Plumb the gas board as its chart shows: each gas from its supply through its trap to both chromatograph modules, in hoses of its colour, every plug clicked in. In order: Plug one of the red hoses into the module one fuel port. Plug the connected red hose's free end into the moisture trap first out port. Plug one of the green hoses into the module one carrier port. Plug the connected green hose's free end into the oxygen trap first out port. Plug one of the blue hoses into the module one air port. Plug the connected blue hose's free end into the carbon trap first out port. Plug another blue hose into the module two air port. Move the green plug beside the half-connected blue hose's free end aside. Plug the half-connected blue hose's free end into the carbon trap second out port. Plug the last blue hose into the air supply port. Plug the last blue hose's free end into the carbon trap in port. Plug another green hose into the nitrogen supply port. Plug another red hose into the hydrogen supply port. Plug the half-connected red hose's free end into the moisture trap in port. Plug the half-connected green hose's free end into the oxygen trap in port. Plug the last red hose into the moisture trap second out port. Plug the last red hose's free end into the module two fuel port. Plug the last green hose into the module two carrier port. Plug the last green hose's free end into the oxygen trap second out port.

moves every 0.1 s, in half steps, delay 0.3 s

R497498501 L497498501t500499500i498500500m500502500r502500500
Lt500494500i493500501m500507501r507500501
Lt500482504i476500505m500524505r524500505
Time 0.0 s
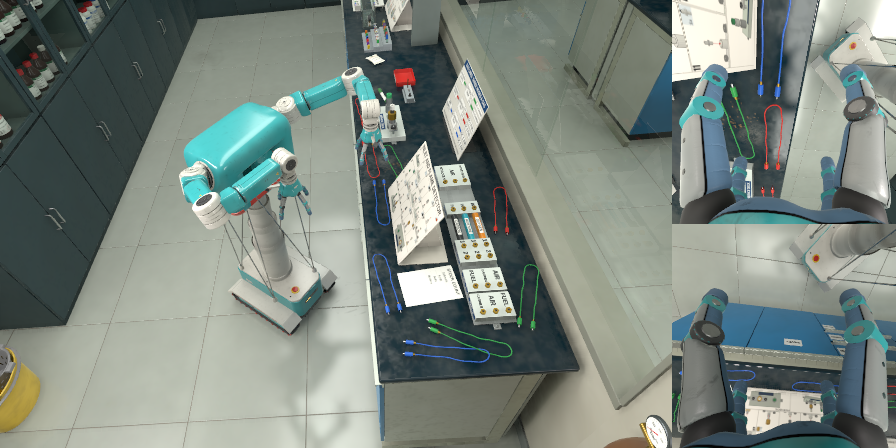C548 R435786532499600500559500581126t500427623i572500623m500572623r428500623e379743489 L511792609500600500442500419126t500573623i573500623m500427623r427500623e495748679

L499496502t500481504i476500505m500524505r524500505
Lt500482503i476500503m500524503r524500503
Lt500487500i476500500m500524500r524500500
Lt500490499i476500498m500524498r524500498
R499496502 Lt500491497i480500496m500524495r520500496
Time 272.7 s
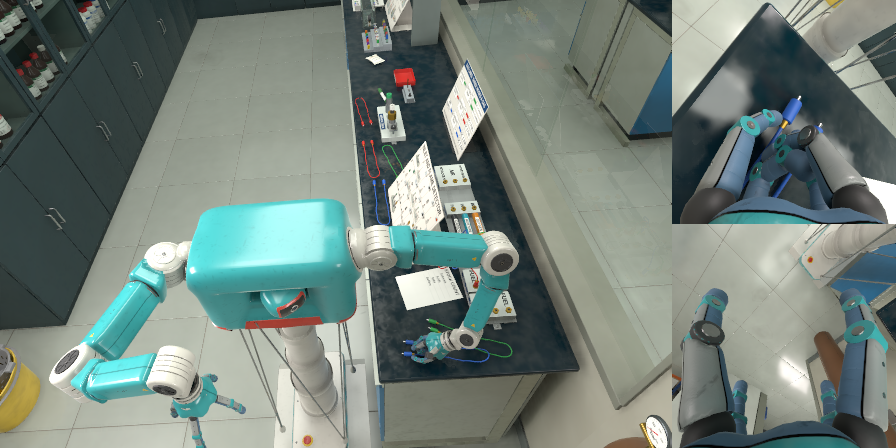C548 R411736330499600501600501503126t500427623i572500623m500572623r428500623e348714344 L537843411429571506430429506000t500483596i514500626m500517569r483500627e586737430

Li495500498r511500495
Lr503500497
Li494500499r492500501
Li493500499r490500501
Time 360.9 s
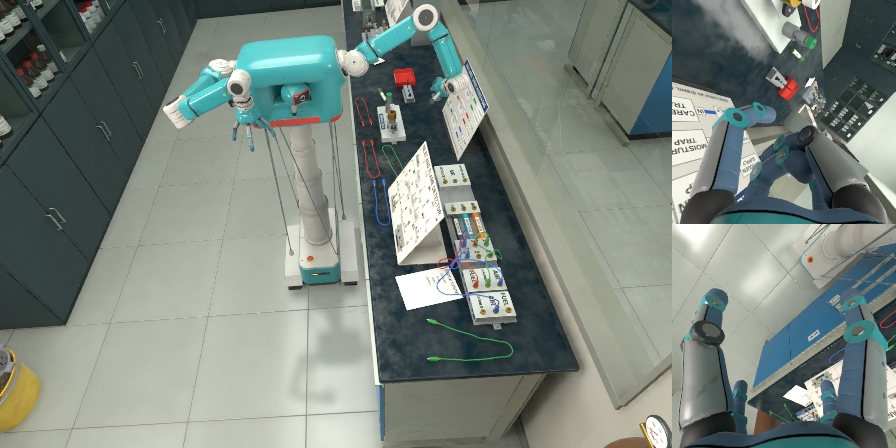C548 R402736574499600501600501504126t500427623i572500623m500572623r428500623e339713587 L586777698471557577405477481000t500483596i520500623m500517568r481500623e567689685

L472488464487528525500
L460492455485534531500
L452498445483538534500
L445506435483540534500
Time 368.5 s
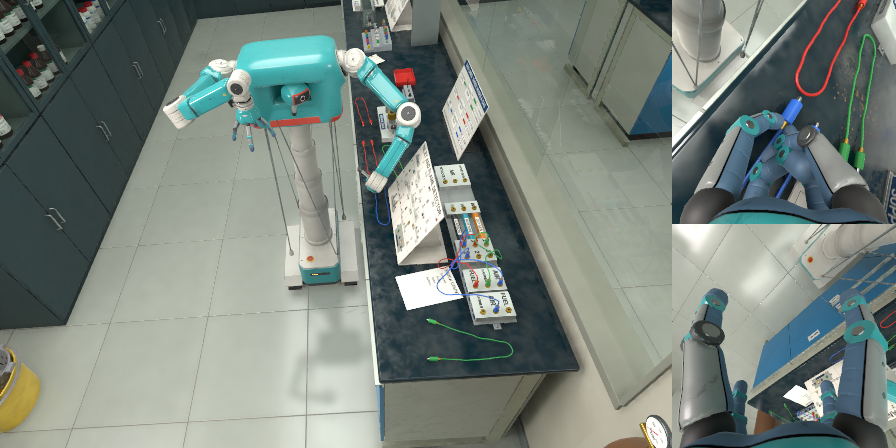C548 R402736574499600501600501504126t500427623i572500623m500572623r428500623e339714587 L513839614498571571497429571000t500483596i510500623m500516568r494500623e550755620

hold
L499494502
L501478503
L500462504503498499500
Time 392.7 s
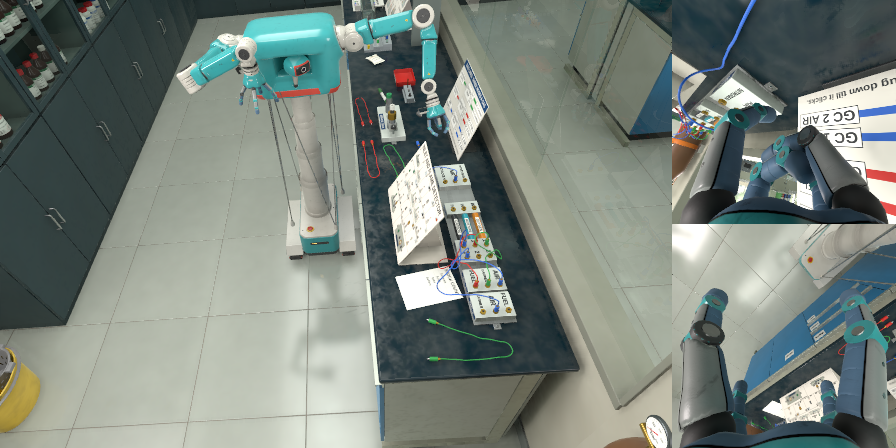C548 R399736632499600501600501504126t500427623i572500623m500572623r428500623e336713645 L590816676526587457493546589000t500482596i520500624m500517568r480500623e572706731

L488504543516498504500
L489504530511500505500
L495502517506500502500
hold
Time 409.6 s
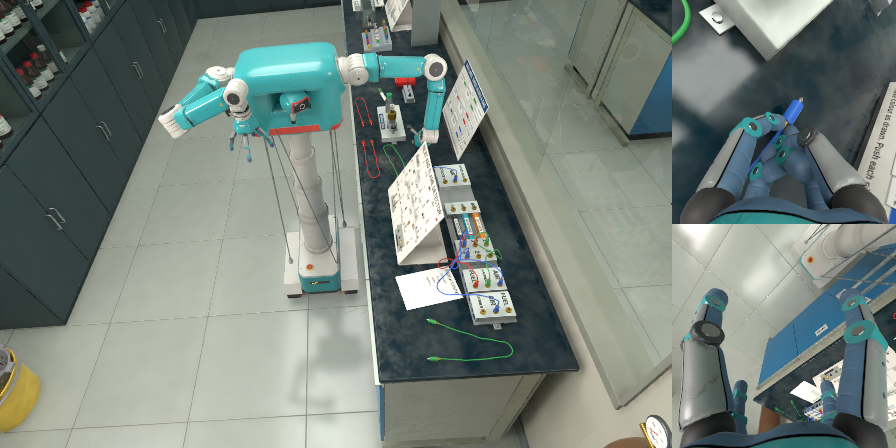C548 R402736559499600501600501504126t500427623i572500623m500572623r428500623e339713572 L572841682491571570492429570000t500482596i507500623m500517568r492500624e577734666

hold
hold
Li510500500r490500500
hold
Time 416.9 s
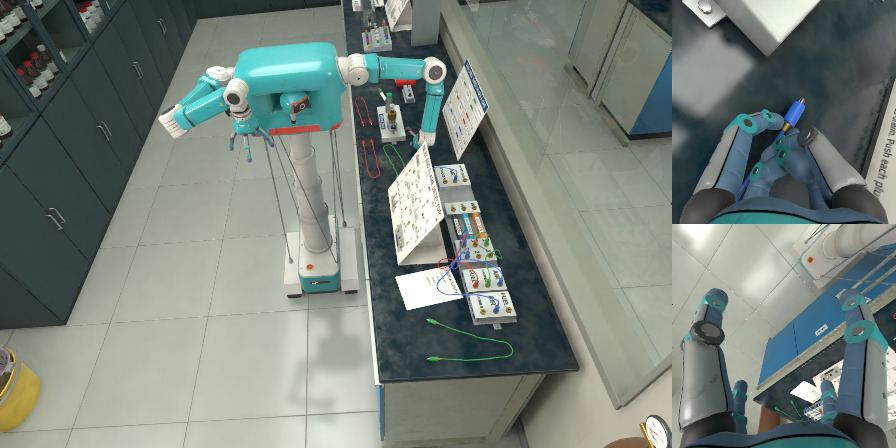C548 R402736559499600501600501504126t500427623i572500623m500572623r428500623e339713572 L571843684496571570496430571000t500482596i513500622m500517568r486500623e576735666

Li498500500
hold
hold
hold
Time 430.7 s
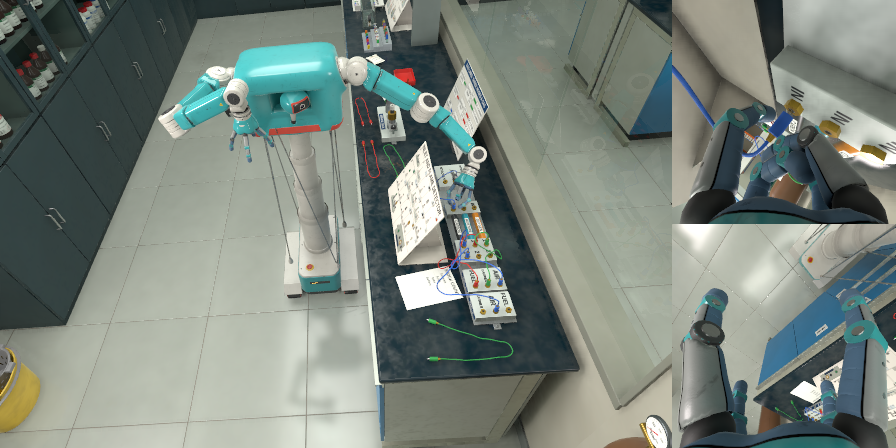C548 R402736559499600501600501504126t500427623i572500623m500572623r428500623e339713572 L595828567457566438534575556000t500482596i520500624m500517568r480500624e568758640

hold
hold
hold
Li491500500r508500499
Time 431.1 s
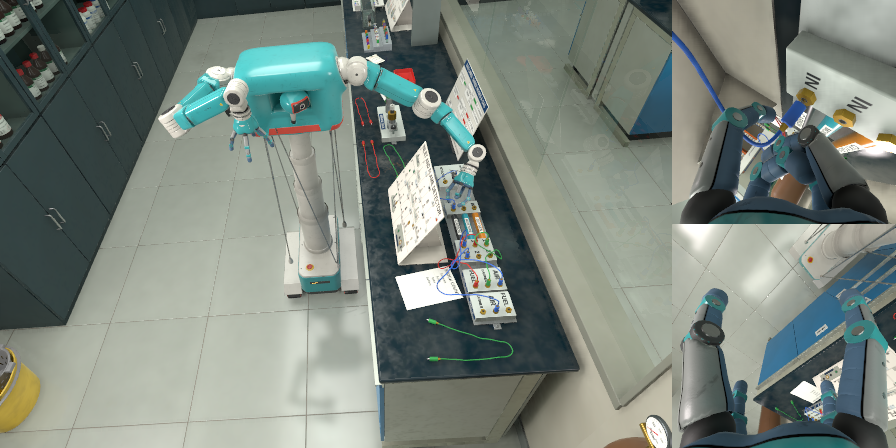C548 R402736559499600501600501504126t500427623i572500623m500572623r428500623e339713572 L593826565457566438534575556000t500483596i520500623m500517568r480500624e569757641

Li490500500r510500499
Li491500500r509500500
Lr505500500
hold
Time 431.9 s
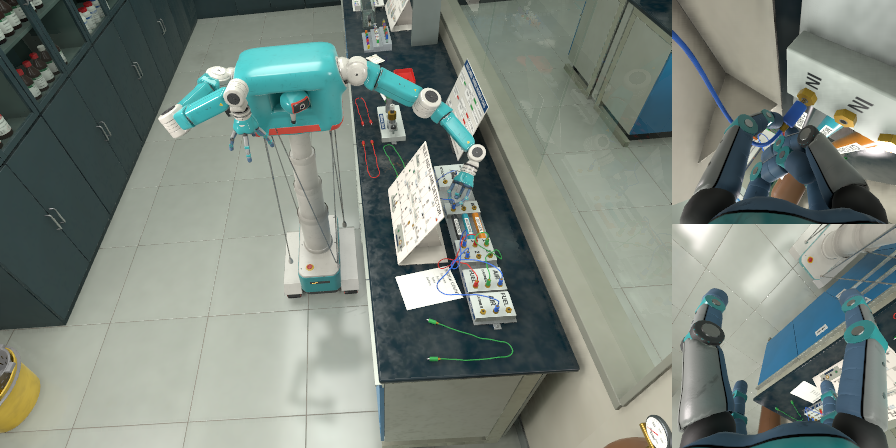C548 R402736559499600501600501504126t500427623i572500623m500572623r428500623e339713572 L593826565457566438534575556000t500483596i511500623m500517568r489500624e569757641

Lr503500498
hold
Li498500500
Li492500498r507500498
Li488500497r511500498
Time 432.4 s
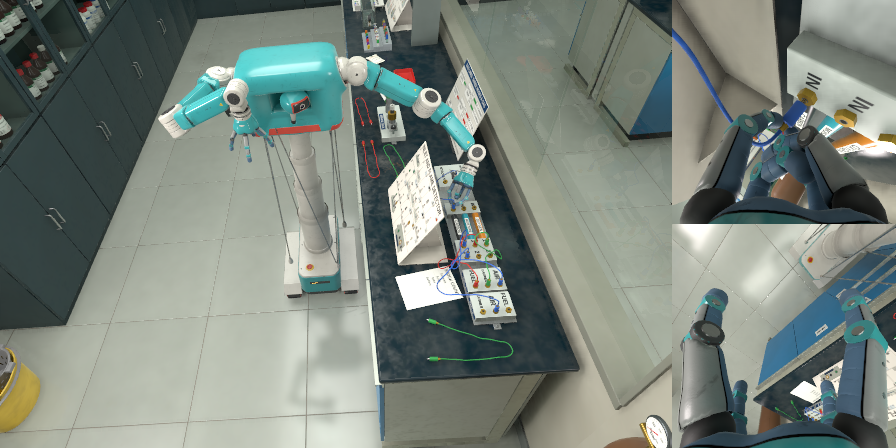C548 R402736559499600501600501504126t500427623i572500623m500572623r428500623e339713572 L593826565457566438534575556000t500483596i511500623m500517568r491500622e569757641

Li487500496
Li485500494r511500497
Li482500490r514500494
Lr516500490
hold
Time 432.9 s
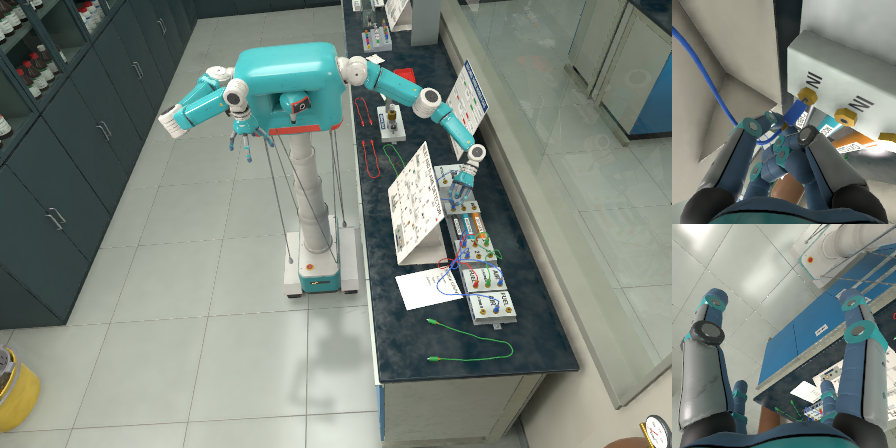C548 R402736559499600501600501504126t500427623i572500623m500572623r428500623e339713572 L593826565457566438534576556000t500482596i509500625m500517568r493500625e569757641

hold
hold
hold
L502502505
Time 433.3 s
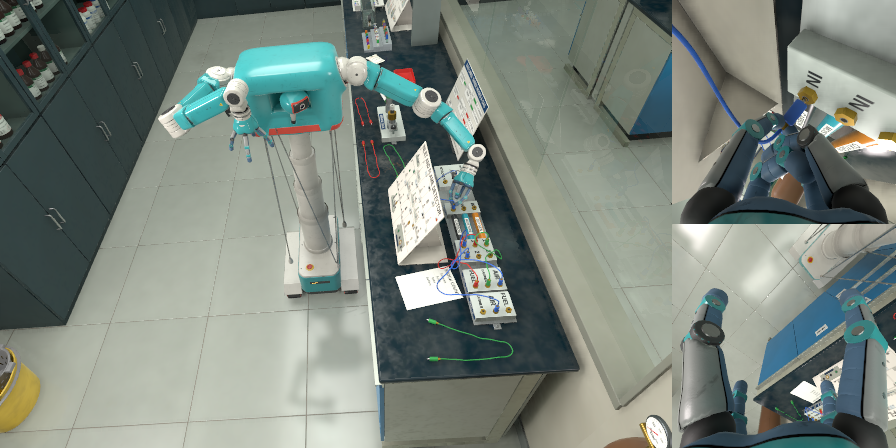C548 R402736559499600501600501504126t500427623i572500623m500572623r428500623e339713572 L593826565457565438534576556000t500483596i508500625m500517568r493500625e569757641

L505504509
L505504509
L503506508i497500496r503500497
Li499500497r503500496
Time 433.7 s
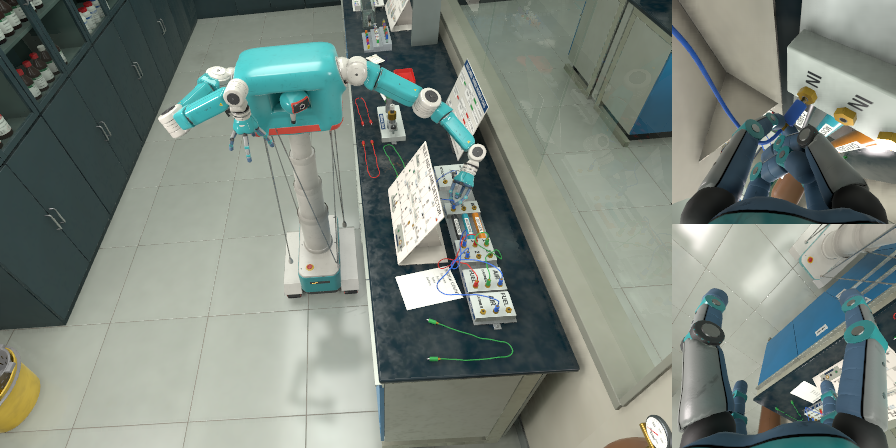C548 R402736559499600501600501504126t500427623i572500623m500572623r428500623e339713572 L594826566457565437534576556000t500482596i507500625m500517568r493500624e569757641

Li500500497
Li496500495r506500494
L498504504i492500494r509500494
Li488500494r510500495
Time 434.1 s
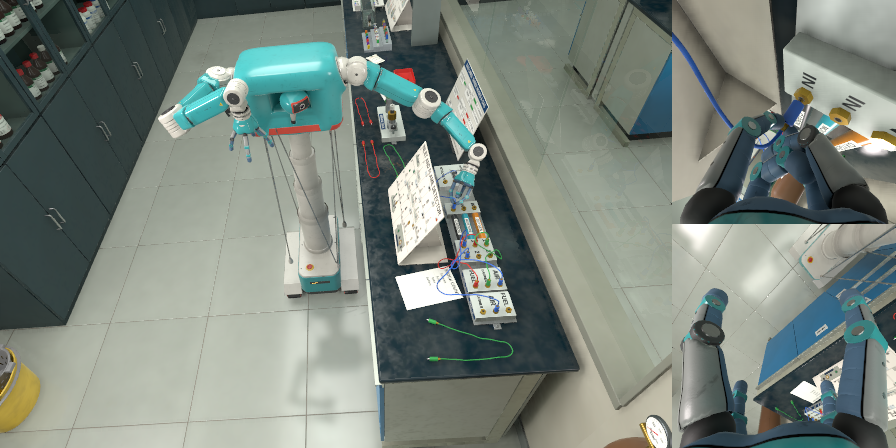C548 R402736559499600501600501504126t500427623i572500623m500572623r428500623e339713572 L594826566457565437534576556000t500483596i509500623m500517568r492500623e568757641

hold
L498504504
L498508504
L499512502
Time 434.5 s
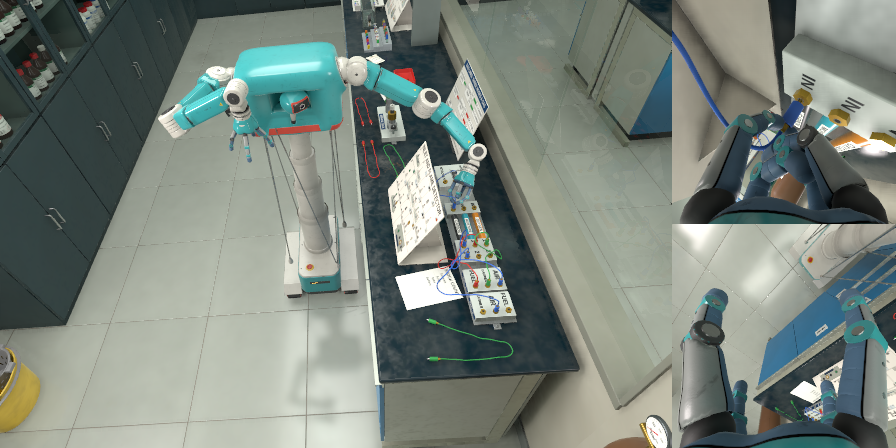C548 R402736559499600501600501504126t500427623i572500623m500572623r428500623e339713572 L594826567457565437534576556000t500483596i509500622m500517568r492500622e568757641

L497516501i496500500r503500500
L497518503i493500500r505500500
L498520504i490500499r508500499
L498524506i489500498r511500497
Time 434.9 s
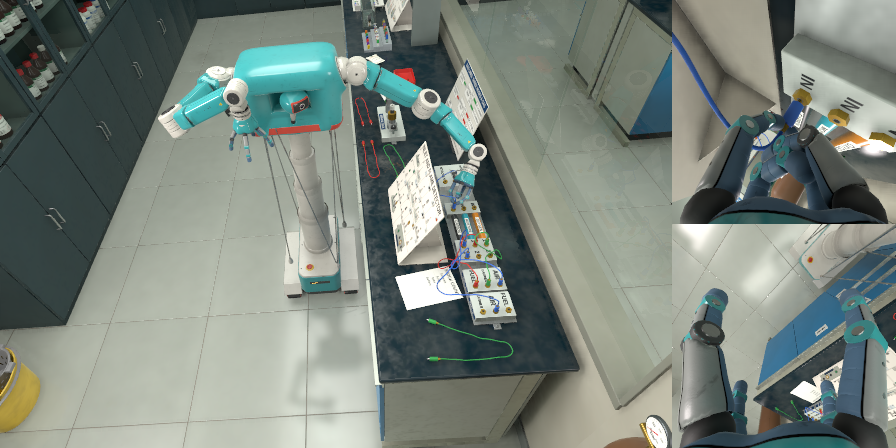C548 R402736559499600501600501504126t500427623i572500623m500572623r428500623e339713572 L595827566457565437534576555000t500482596i508500622m500517568r492500622e568758640

L498528506i487500495r514500494
L498530506i486500492r517500490
hold
hold
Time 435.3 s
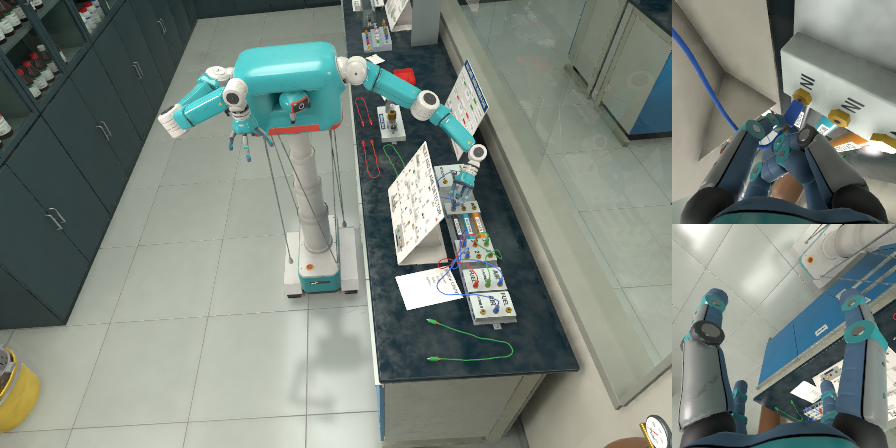C548 R401736560500600500600500504126t500427623i572500623m500572623r428500623e339713572 L595827566457564436534577554000t500483596i507500625m500516568r491500625e567759638

L497530507
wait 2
L496530509
L495530511
L495532511
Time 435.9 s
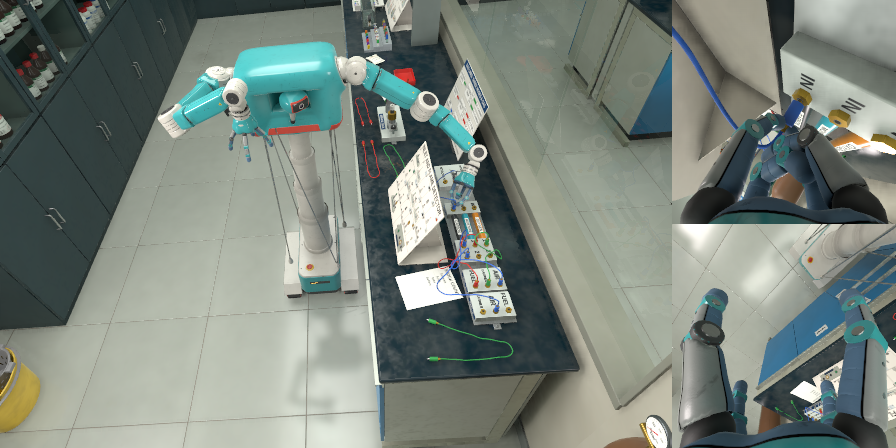C548 R401736560500600501600500504126t500427623i572500623m500572623r428500623e339714572 L595827566457564436534577554000t500482596i507500624m500517568r491500625e567759637

L495532511i498500497r505500496
Li499500497r506500495
Lr506500495
Li494500495r509500493
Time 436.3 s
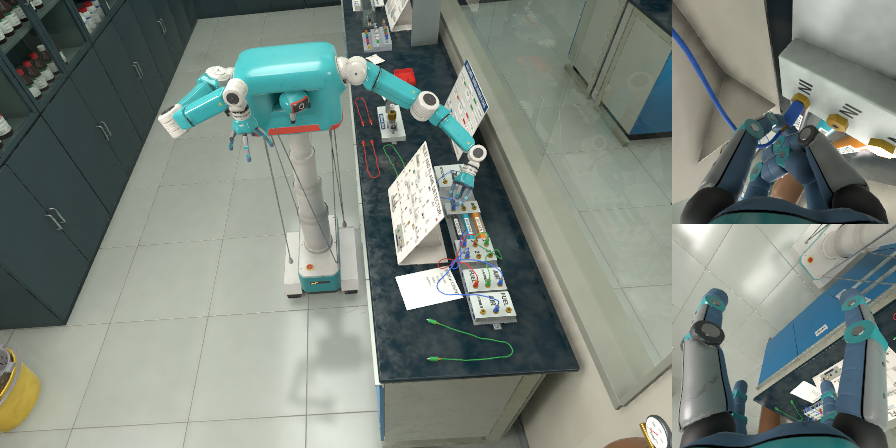C548 R401736560500600501600500504126t500427623i572500623m500572623r428500623e339713572 L594828567457564436534577555000t500483596i508500624m500517568r492500623e567759639

Li490500495r511500494
L498518510i487500494r513500494
L498510510
L498504510
L499500508
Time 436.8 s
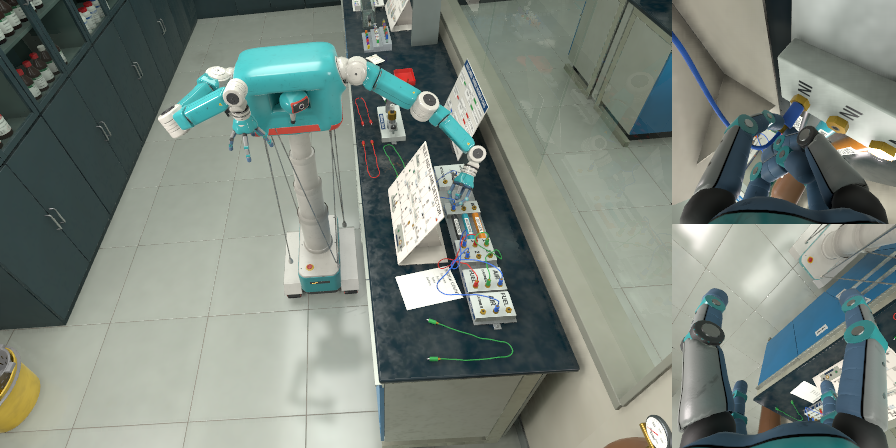C548 R401736559499600501600500504126t500427623i572500623m500572623r428500623e339713572 L594828566457564437534576555000t500482596i509500622m500517568r492500622e567759639

L499498508
Li495500499r505500498
L498500506i493500499r508500497
Li492500498r511500495
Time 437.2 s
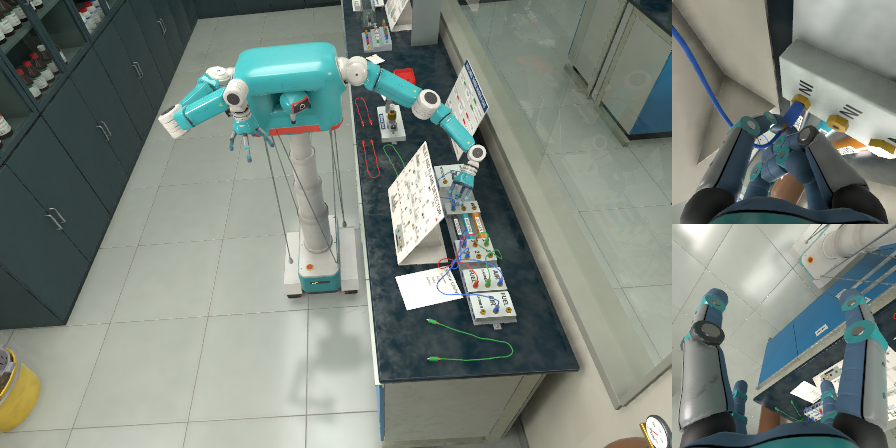C548 R402736559499600501600501504126t500427623i572500623m500572623r428500623e339713572 L594828567457565437534576556000t500483596i508500623m500517568r492500623e568758641

Li490500496r515500493
Li510500500r493500499
Lr490500500
Li510500500r490500500
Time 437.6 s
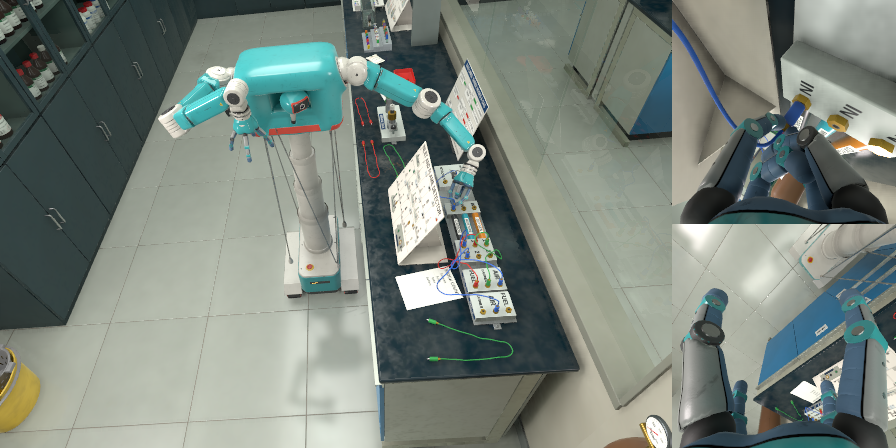C548 R402736559499600501600501504126t500427623i572500623m500572623r428500623e339713572 L594828567458565437534576556000t500483596i507500624m500516568r491500624e568758642

Li511500500r490500499
Li506500500r493500500
Li503500500r497500500
Lr500500501
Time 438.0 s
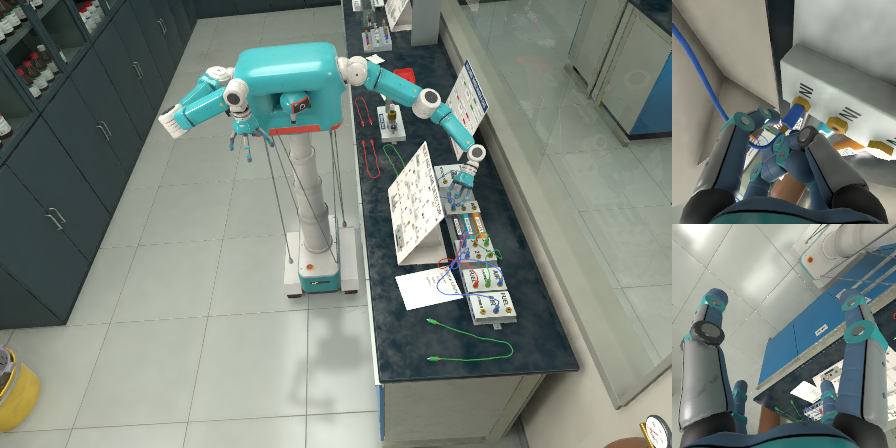C548 R402736559499600501600501504126t500427623i572500623m500572623r428500623e339713572 L594828568457566438534575556000t500482596i518500624m500517568r481500623e568758642

Lr501500500
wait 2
L509480515
L520464530
L527454539503496503500
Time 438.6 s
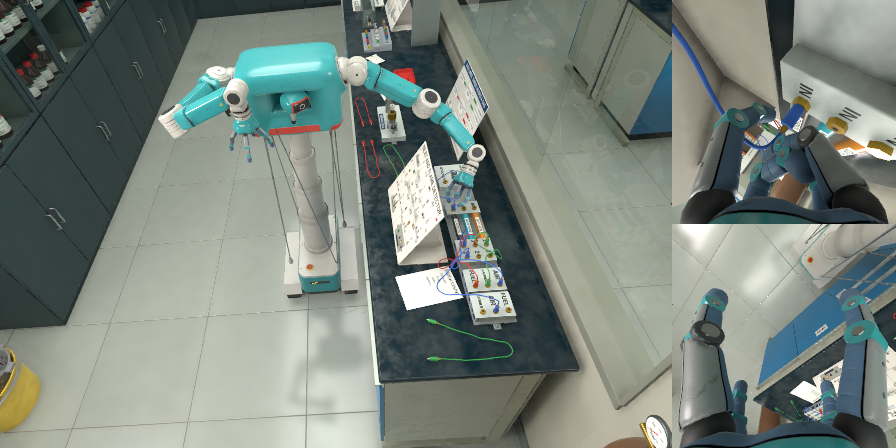C548 R402736559499600501600501504126t500427623i572500623m500572623r428500623e339713572 L594828567457566438534575556000t500483596i520500624m500517568r480500623e568758642

L524452541506488507500
L518450529516470513500
L508448516524454521500
L498440506524450525500
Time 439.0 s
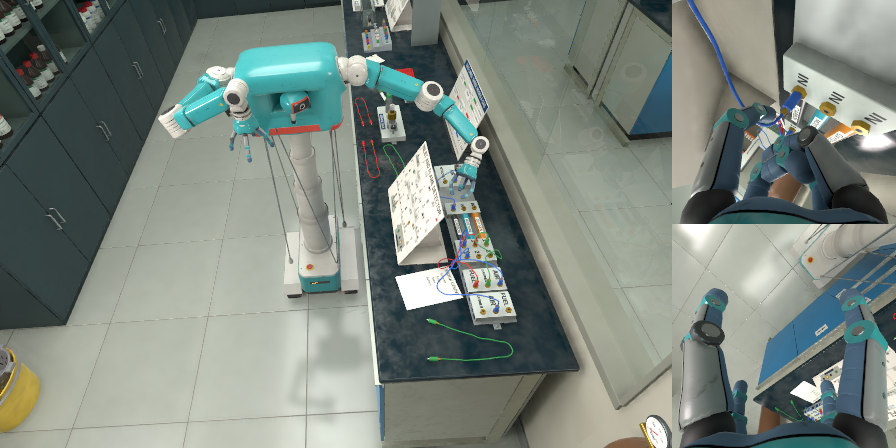C548 R402736559499600501600501504126t500427623i572500623m500572623r428500623e339713572 L599819575459566438530575559000t500482596i520500624m500517568r480500623e573751650

L491432501521448526500
L489426495520448526500
L487420490517448527500
L483420489515450526500
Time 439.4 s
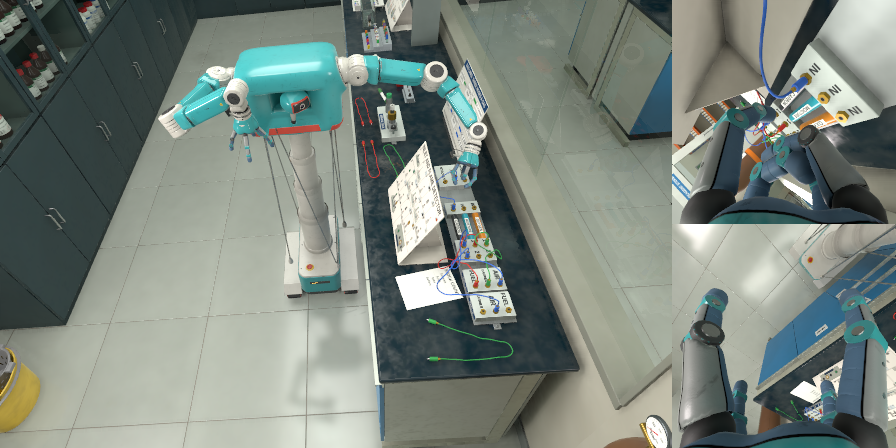C548 R402736559499600501600501504126t500427623i572500623m500572623r428500623e339713572 L599807576470571436493565576000t500483596i520500624m500517568r480500623e577732659

L483422489513452525500
L484432496511456526500
L486444503507458525500
L487454510506460522500
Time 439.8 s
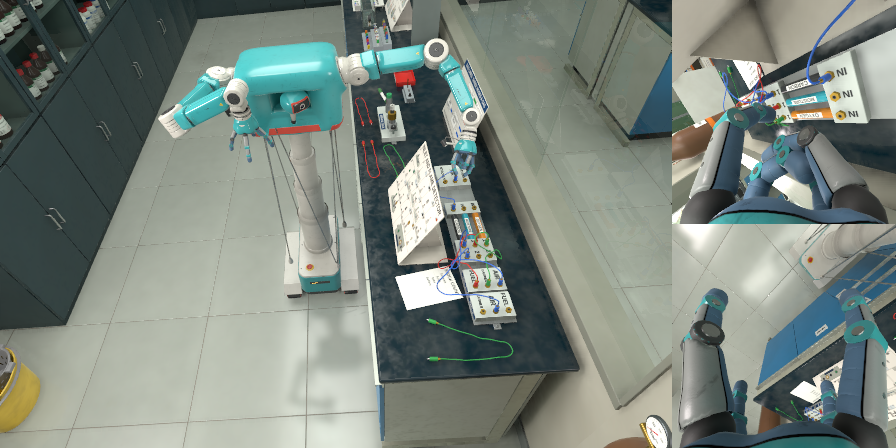C548 R402736559499600501600501504126t500427623i572500623m500572623r428500623e339713572 L596790573481574435453551572000t500483596i520500624m500517568r480500623e576709658

L488462519506460522500
L487468531505454528500
L487476547503448534500
L488486560502446536500e477460523
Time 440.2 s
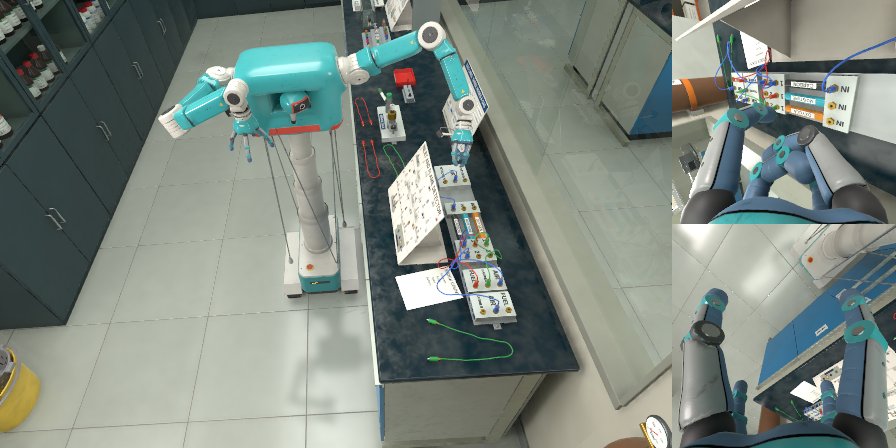C548 R402736559499600501600501504126t500427623i572500623m500572623r428500623e339713572 L593780574489575435425537555000t500482596i520500624m500517568r480500623e569690653

L488496569502448536500
L488508575500452535500
L489516582499454532500
L488524584499456532500
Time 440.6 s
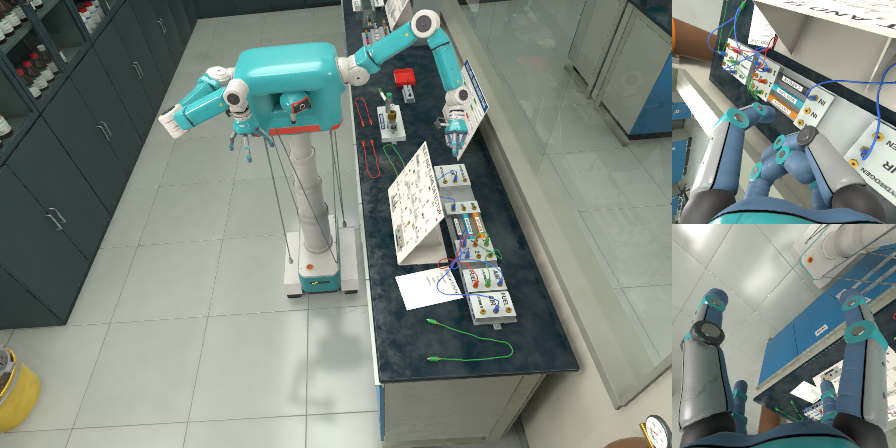C548 R402736559499600501600501504126t500427623i572500623m500572623r428500623e339714572 L590777587496574433403513520000t500483596i520500624m500517568r480500623e563680656

L488528584499458534500
L486530581497458533500
L483532577497458533500
L477536571498458536500
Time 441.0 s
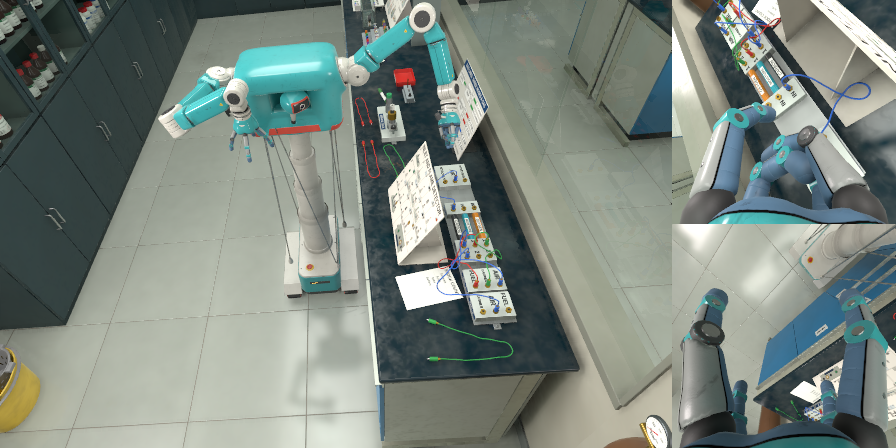C548 R402736559499600501600501504126t500427623i572500623m500572623r428500623e339714572 L588782605500574432402488486000t500482596i520500624m500517568r480500623e562678661

L471540568497458538500
L467542564497458538500
L463544558497458538500
L456546549497458538500
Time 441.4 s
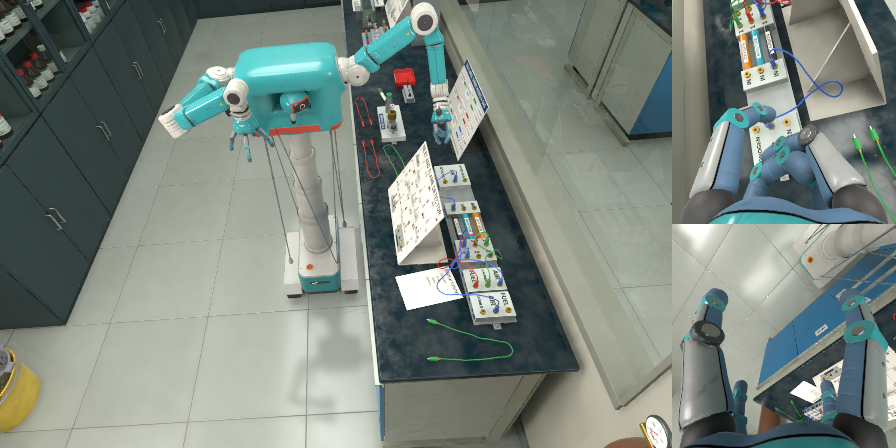C548 R402736559499600501600501504126t500427623i572500623m500572623r428500623e339714572 L583790621503572431418462457000t500483596i520500624m500517568r480500623e564682662

L451548540497458538500
L443554532497460538500
L439558526495462537500
L439560520496462535500
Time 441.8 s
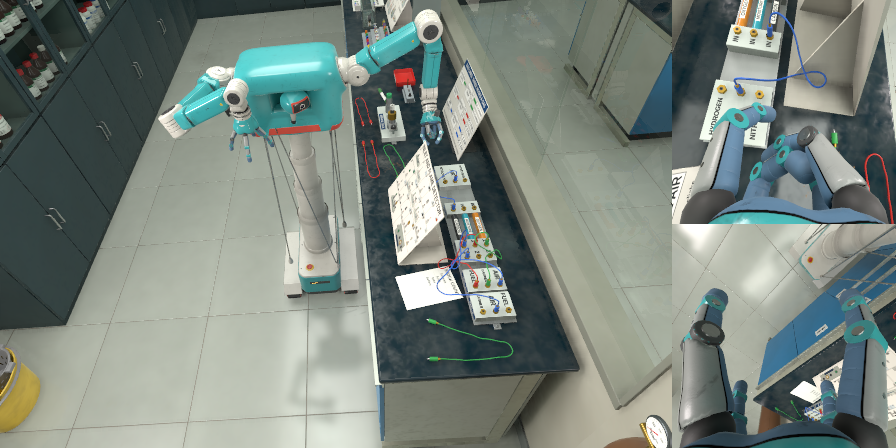C548 R402736559499600501600501504126t500427623i572500623m500572623r428500623e339714572 L574801632505572430451441436000t500483596i520500624m500517568r480500623e569691662

L441564516497464533500
L447568512498470532500
L456572507498474525500
L467570501498484514500
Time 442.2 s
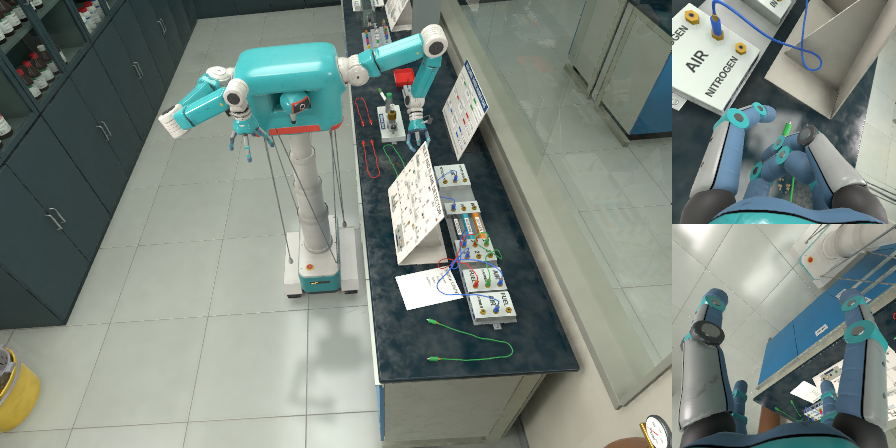C548 R402736559499600501600501504126t500427623i572500623m500572623r428500623e339714572 L561815636506571429488430429000t500482596i520500624m500517568r480500623e575708663

L476564496
L485552494
L494540493
L498520495
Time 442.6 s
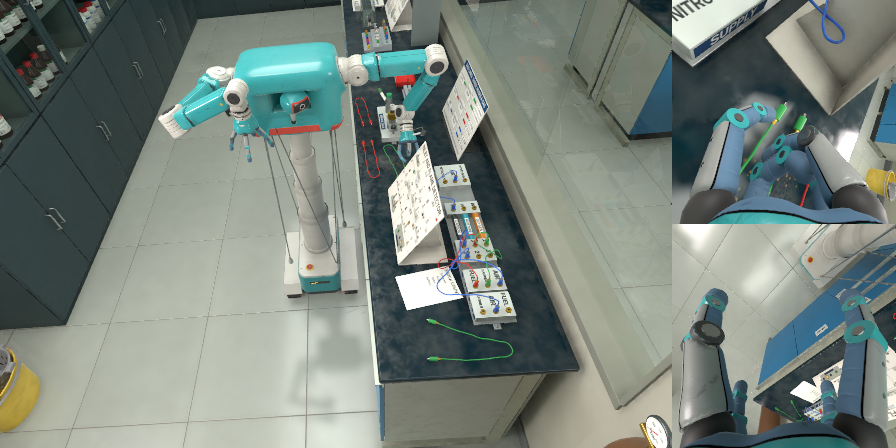C548 R402736559499600501600501504126t500427623i572500623m500572623r428500623e339714572 L553830637506570429506429430000t500483596i520500624m500517568r480500623e577727664

hold
hold
hold
L499502493
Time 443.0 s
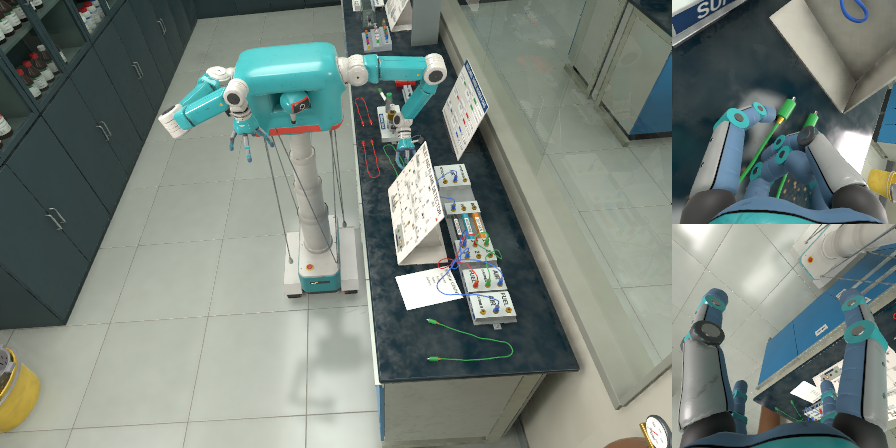C548 R402736559499600501600501504126t500427623i572500623m500572623r428500623e339714572 L552836636506570429506429430000t500482596i520500624m500517568r480500623e577733664

L497506488
L497510488502500501500
L498514490
L499518493
L499518497
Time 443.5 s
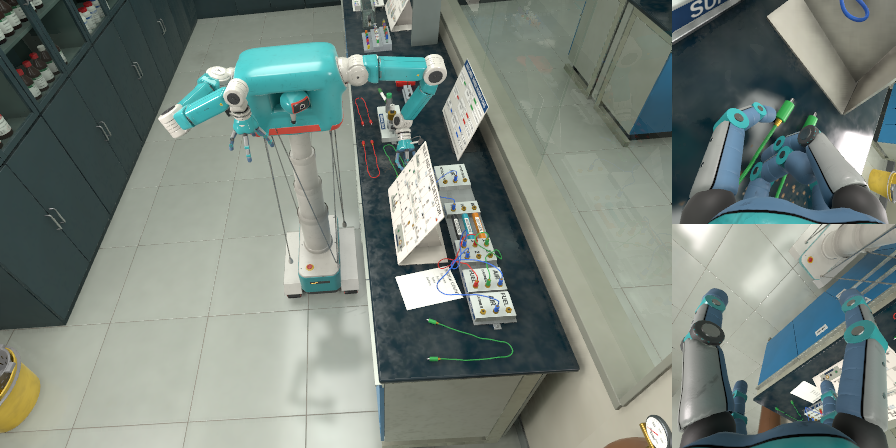C548 R402736559499600501600501504126t500427623i572500623m500572623r428500623e339714572 L552837634506571429506429430000t500483596i520500624m500517568r480500623e577734663

L498516499
L498514499
hold
Li501500500
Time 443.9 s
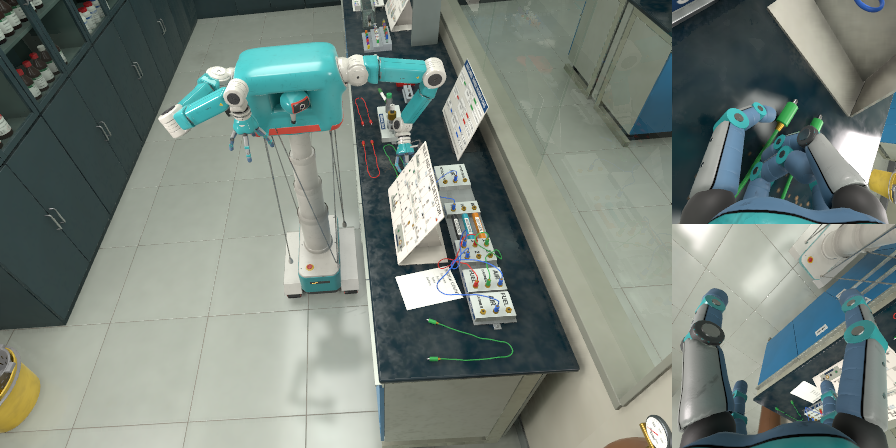C548 R402736559499600501600501504126t500427623i572500623m500572623r428500623e339714572 L551842633505571430506430429000t500483596i520500624m500517568r480500623e576738663

hold
Li502500500
L499500502i503500501r501500500
L499498502
L501496503i504500501e500500489
Li504500502e499502491
Li501500501
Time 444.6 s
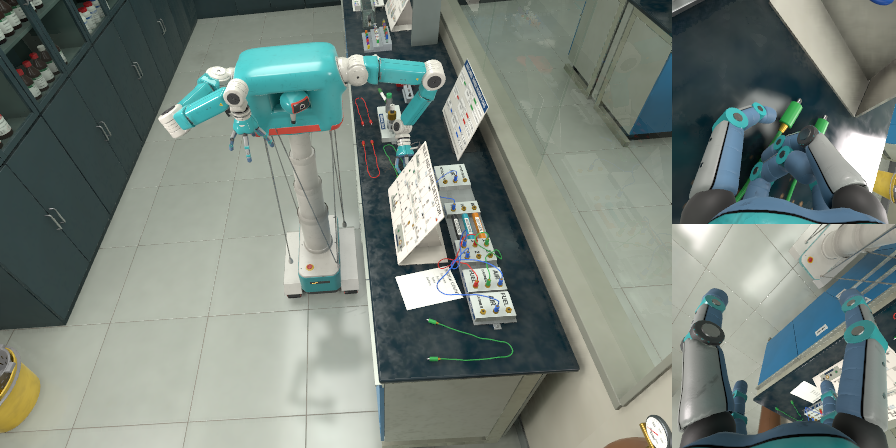C548 R402736559499600501600501504126t500427623i572500623m500572623r428500623e339714572 L551843632506571430506429429000t500483596i520500623m500517568r480500623e576739663

Li498500500
Li496500499
Li499500499r509500500
Li489500500r510500500
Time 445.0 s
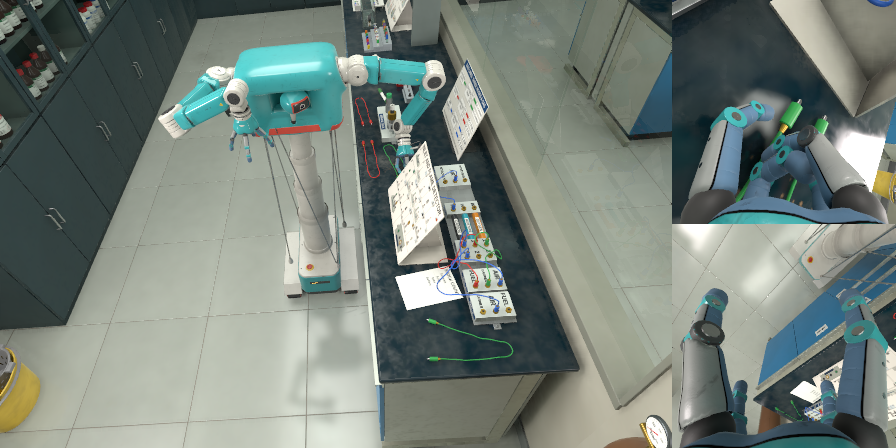C548 R402736559499600501600501504126t500427623i572500623m500572623r428500623e339713572 L551843633506571430506429429000t500482596i522500624m500517568r481500623e576738662

Lr510500500
Li490500500r508500499
Li490500499
Li490500499
Li490500498
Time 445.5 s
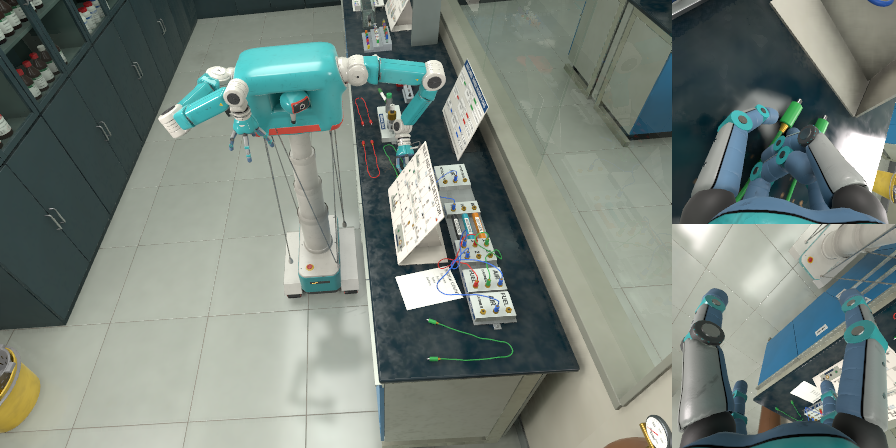C548 R402736559499600501600501504126t500427623i572500623m500572623r428500623e339713572 L551843633506571430506430429000t500483596i513500624m500517568r489500624e576738662

Li488500496r504500499
Li488500494r506500498
Li490500493r509500496
Li496500496r513500494
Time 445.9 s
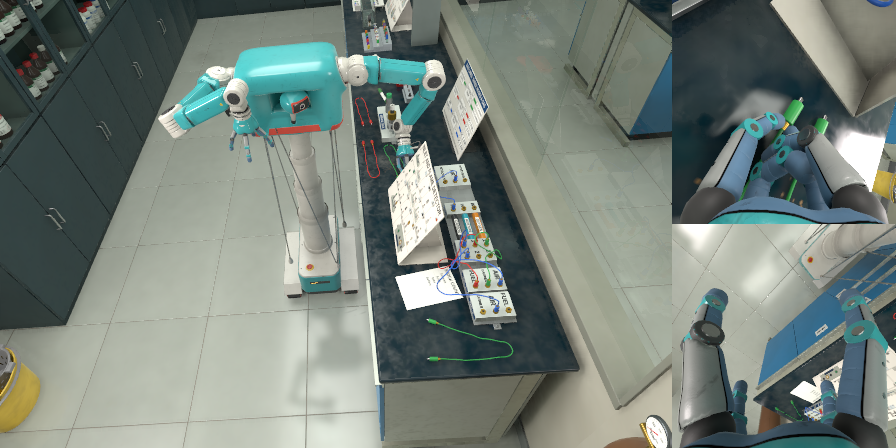C548 R402736559499600501600501504126t500427623i572500623m500572623r428500623e339713572 L551843633506571430506429429000t500483596i507500625m500517568r491500624e576738662

Li501500498r515500491
Li502500498r516500490
Lr515500490
Li496500496r513500491
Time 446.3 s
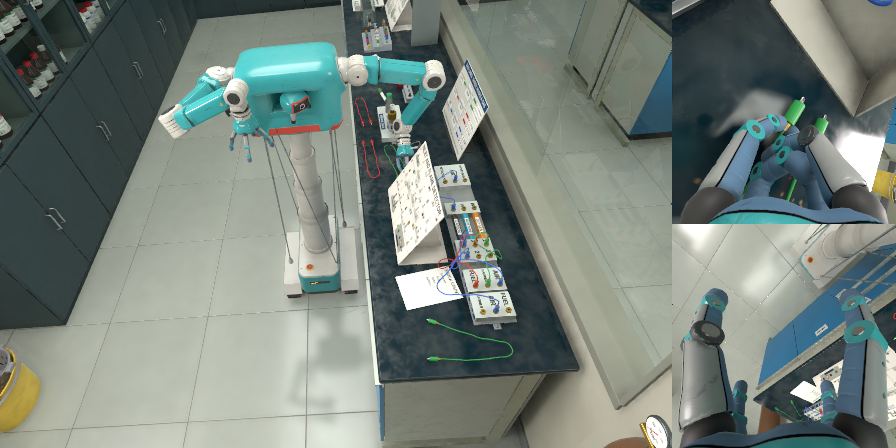C548 R402736559499600501600501504126t500427623i572500623m500572623r428500623e339713572 L551843633505571430506430429000t500482596i507500624m500517568r492500624e576738662

L500492500
L500484500
L500474500r491500505
L501466503i493500497r486500508
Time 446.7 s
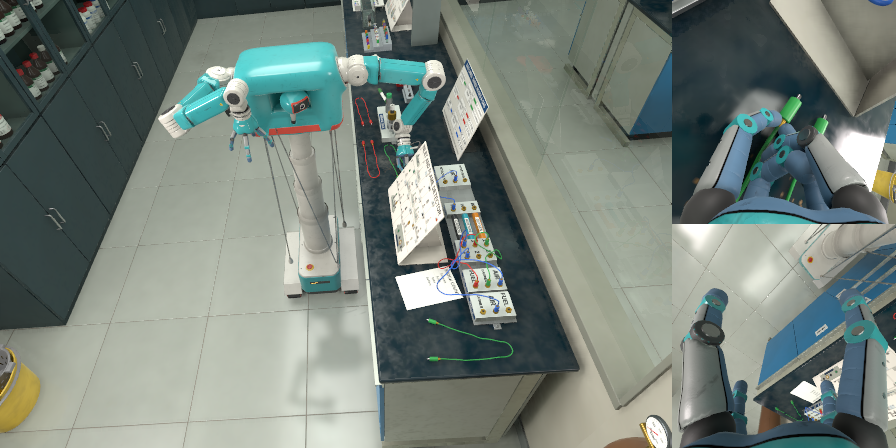C548 R402736559499600501600501504126t500427623i572500623m500572623r428500623e339713572 L551843633506571430506430429000t500483596i513500624m500517568r500500619e576738662

L499472502i494500498r484500508
Li498500500r495500503
Lr503500498
Lr506500497
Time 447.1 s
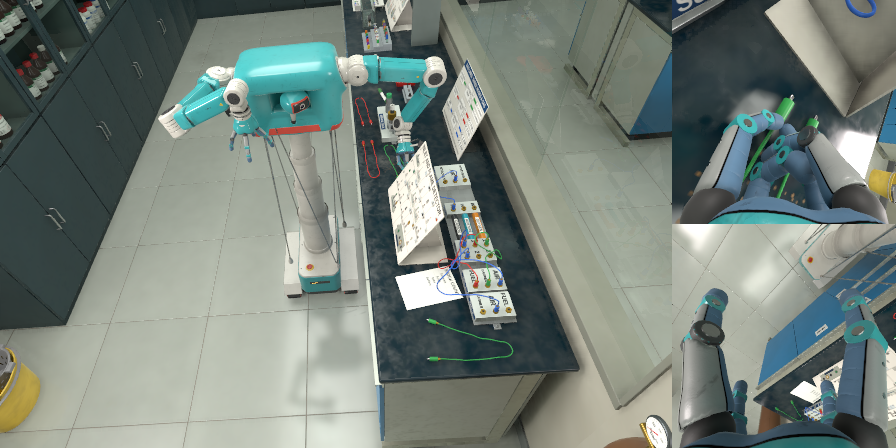C548 R402736559499600501600501504126t500427623i572500623m500572623r428500623e339713572 L551837633506571430506430429000t500482596i508500621m500517568r491500624e577733662

Li503500502r500500499
Li512500502r490500500
Li512500501r490500500
Li510500500r491500499
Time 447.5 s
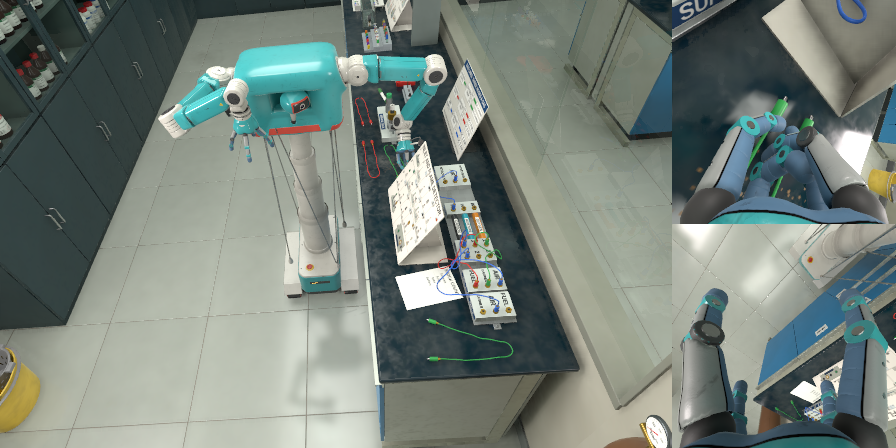C548 R402736559499600501600501504126t500427623i572500623m500572623r428500623e339713572 L551837633506571430506430429000t500483596i507500621m500516568r491500624e577733662

hold
hold
Lr499500500
hold
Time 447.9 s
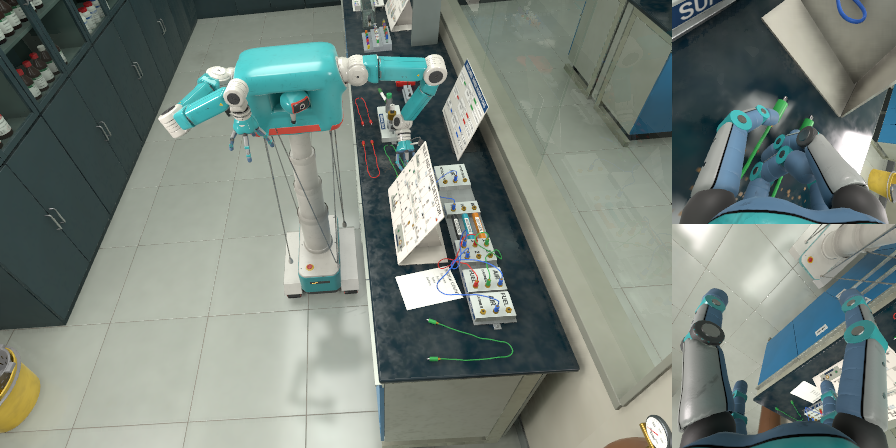C548 R402736559499600501600501504126t500427623i572500623m500572623r428500623e339713572 L551837633505571430506430429000t500482596i518500623m500516568r482500623e577733662

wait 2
L499496513
L499496523498502499500
L499496517
hold
